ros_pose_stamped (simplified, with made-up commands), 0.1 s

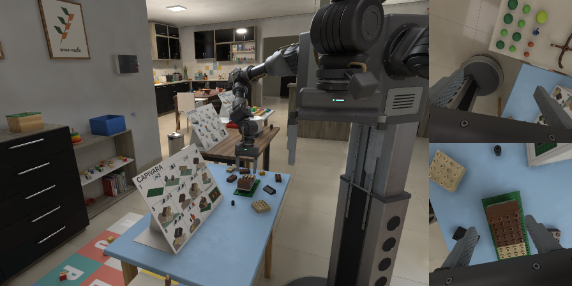R 249 -374 122, 9 11 -99, 78 -63 0, 74. L 400 340 457, 1 0 -100, 81 -59 1, 110. Base. Camera 690 667 619, -25 -92 -30, -96 27 -3
right_pose: {position: {x: 0.2492, y: -0.3742, z: 0.1221}, orientation: {x: -0.900, y: -0.430, z: -0.066, w: 0.030}}
right_gripper: {position: 0.0744}
left_pose: {position: {x: 0.3995, y: 0.3399, z: 0.4568}, orientation: {x: 0.891, y: 0.454, z: 0.003, w: 0.002}}
left_gripper: {position: 0.1100}
base: {forward: 0.0000, left: 0.0000, turn_left: 0.000}

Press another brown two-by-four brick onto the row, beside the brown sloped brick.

right_pose: {position: {x: 0.2458, y: -0.3766, z: 0.1279}, orientation: {x: -0.902, y: -0.431, z: -0.020, w: 0.009}}
left_pose: {position: {x: 0.4004, y: 0.3401, z: 0.4565}, orientation: {x: 0.891, y: 0.454, z: 0.002, w: 0.002}}
base: {forward: -0.0001, left: 0.0000, turn_left: 0.000}
